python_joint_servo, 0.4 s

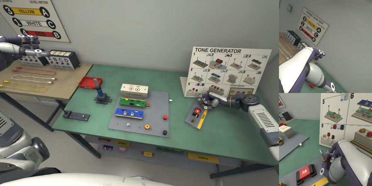R joints 32 43 -29 62 110 -66 -21, 578 -284 864, -27 71 -65, 94 35 0, 1, tips 17 34 106, 18 57 108, 7 44 66, -10 41 59, -21 41 53. L joints 17 33 46 140 53 -94 77, 442 400 1247, 76 -56 -33, -61 -79 -6, 96, tips 15 12 123, 21 -106 124, 4 -106 125, -13 -107 122, -28 -104 102. Torso joints 738. Base. Camera 126 12 1446, 64 10 -76, 15 -99 0
right.servo_j([0.557, 0.755, -0.506, 1.087, 1.911, -1.148, -0.362])
right.gripper.move(0.001)
right.move_thumb(0.017, 0.034, 0.106)
right.move_index(0.018, 0.057, 0.108)
right.move_middle(0.007, 0.044, 0.066)
right.move_ring(-0.010, 0.041, 0.059)
right.move_little(-0.021, 0.041, 0.053)
left.servo_j([0.298, 0.575, 0.808, 2.445, 0.921, -1.640, 1.343])
left.gripper.move(0.096)
left.move_thumb(0.015, 0.012, 0.123)
left.move_index(0.021, -0.106, 0.124)
left.move_middle(0.004, -0.106, 0.125)
left.move_ring(-0.013, -0.107, 0.122)
left.move_little(-0.028, -0.104, 0.102)
torso.move(0.738)
base.move(0.000, 0.000, 0.000)

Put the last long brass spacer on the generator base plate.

right.servo_j([0.555, 0.756, -0.506, 1.093, 1.910, -1.145, -0.358])
right.gripper.move(0.005)
right.move_thumb(0.017, 0.031, 0.106)
right.move_index(0.018, 0.060, 0.108)
right.move_middle(0.007, 0.044, 0.067)
right.move_ring(-0.010, 0.042, 0.060)
right.move_little(-0.021, 0.040, 0.053)
